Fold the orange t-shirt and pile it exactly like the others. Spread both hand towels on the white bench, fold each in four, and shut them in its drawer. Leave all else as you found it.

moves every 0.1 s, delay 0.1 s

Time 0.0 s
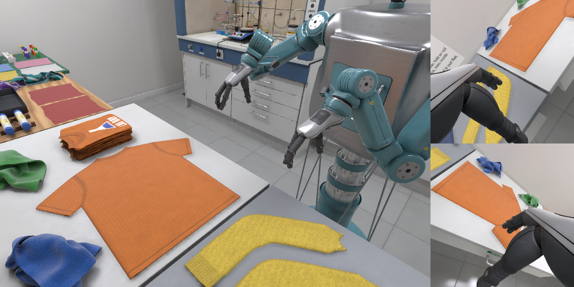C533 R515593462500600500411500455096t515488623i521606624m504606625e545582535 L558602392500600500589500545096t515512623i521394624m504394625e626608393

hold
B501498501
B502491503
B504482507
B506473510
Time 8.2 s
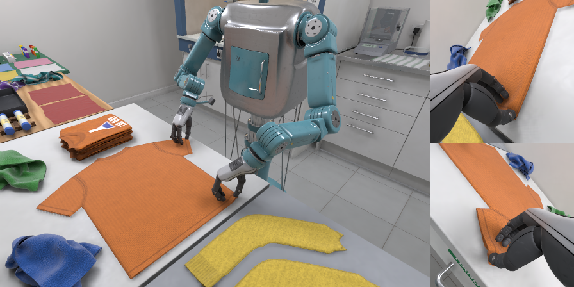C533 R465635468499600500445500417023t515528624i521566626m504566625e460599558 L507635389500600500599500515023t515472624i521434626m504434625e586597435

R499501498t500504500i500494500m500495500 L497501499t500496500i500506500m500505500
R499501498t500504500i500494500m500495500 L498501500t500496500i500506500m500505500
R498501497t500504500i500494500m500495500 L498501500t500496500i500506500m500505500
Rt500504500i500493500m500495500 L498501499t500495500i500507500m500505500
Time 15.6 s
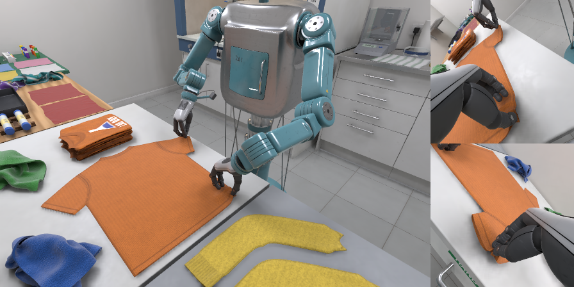C533 R466629469500600500445500417000t514542624i522549625m503549625e459598557 L506635396500600500575500433032t515478625i521431626m504430625e573586424

L499501501t500495500i500507500m500505500
L499501501t500495500i500507500m500505500
L499501501t500495500i500507500m500505500
L499501501t500495500i500507500m500505500
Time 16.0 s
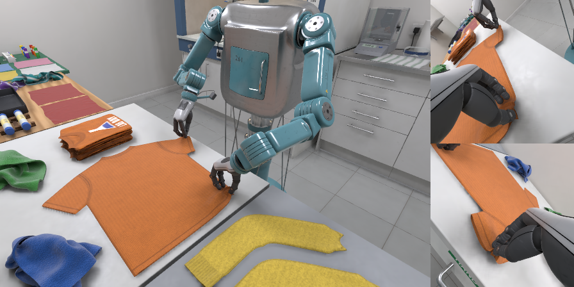C533 R466629469500600500445500417000t514542624i522549625m503549625e459598557 L505635397500600500575500433021t515472625i521438626m504436625e573586425

L499502501t500495500i500508499m500506500
L499502501t500494500i500508499m500506500
L499501501t500494500i500508499m500506500
L499501501t501493500i500507499m500506500
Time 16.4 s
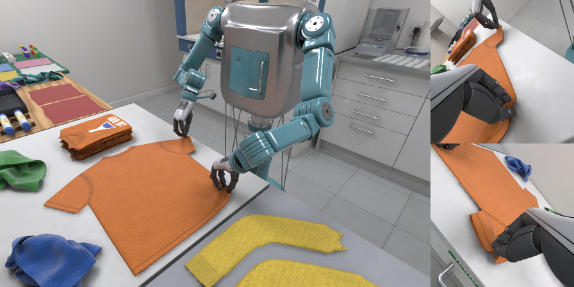C533 R466629469500600500445500417000t514542624i522549625m503549625e459598557 L505635397500600500575500433009t515468625i521445626m504442626e573587425

L499502501t501492499i500507498m500506499
L499502501t501497499m500507499
L499502501i499504499m500507499
L499502501t501492498m500503499
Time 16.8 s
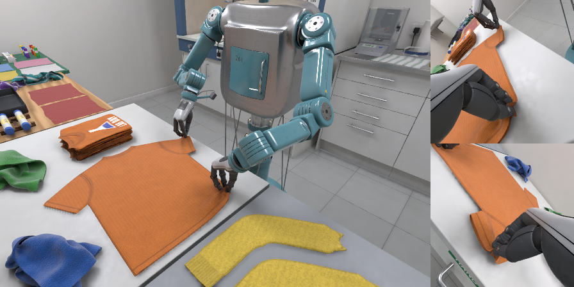C533 R466629469500600500445500417000t514542624i522549625m503549625e459598557 L504634397500600500575500433004t514467626i522449626m504447626e572587425

Lt501487497i499505498m500502498
Lt501483496i499507497m501502497
Lt502483495i499508497
Lm501504498
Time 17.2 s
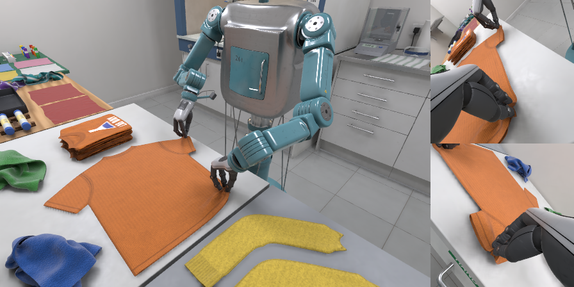C533 R466629469500600500445500417000t514542624i522549625m503549625e459598557 L504634398500600500575500433003t514467626i521450625m504448626e572587425

hold
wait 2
R501500500 L501499501
R502500501 L503496501
R503500503 L505494501
